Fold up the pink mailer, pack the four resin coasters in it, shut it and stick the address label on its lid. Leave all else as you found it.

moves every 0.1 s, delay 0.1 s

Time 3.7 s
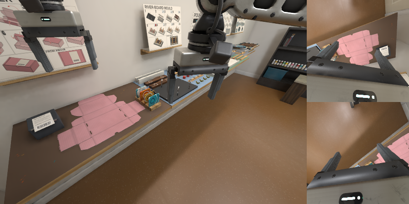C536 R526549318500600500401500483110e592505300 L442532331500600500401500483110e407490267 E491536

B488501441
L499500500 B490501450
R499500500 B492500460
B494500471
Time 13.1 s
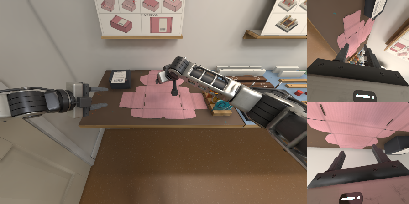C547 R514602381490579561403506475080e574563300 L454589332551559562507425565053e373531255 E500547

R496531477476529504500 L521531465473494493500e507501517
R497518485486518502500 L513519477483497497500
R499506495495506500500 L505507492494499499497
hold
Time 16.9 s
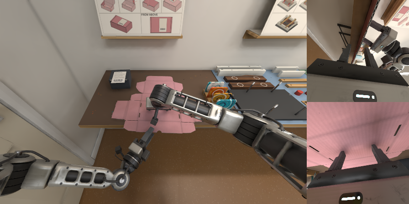C547 R506620349501589545400500502080e571576293 L499622318551500586500400500041e407587268 E500547

L500500501
L500500502
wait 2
R500509495 L500500502500501500483
R501499495 L501500509500503500500
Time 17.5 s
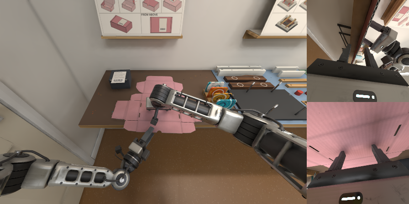C547 R506620349501589545400500502080e571576293 L499622318552500586500400500041e407586268 E500547

R503488495 L502500516500504500500
R503487499e504492504 L502500513500503500500
R501493500
hold
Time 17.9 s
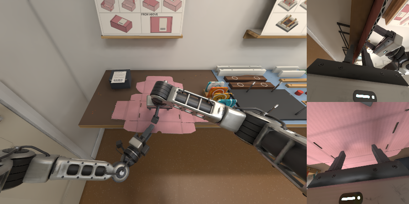C547 R507617347501591543400500502080e572574294 L499622323555500583500400500024e407585270 E500547

hold
L499500500500500500476
hold
L500500500
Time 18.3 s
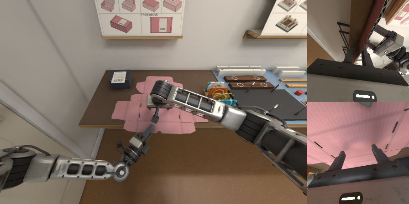C547 R507617347501591542400500502080e572574294 L499622323555500583500400500022e407585270 E500547

hold
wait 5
L501500499
hold
hold
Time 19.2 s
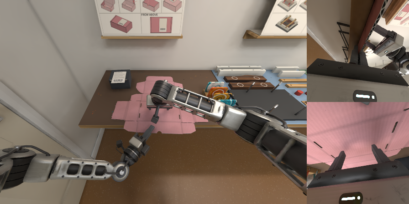C547 R507617347501591542400500502080e572574294 L499622323555500583500400500003e407585270 E500547

hold
R505490499501492501493 L499499495493500500500
R511479497502484501487 L498496487486499500500
R517472495502479502500 L496493475477498500500e483490495
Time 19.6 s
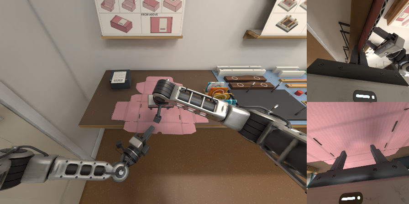C547 R509613347495590543400499490067e577572294 L499621320555508583500400510003e405584269 E500547

R518472492501476502493 L495492468471497500500e482487498
R520474490502475502500 L496492475466498500500e485482506
R520478488502476502493 L498493486464499500500e490477516
R519482487502477502500 L500494496465500500500e494470526
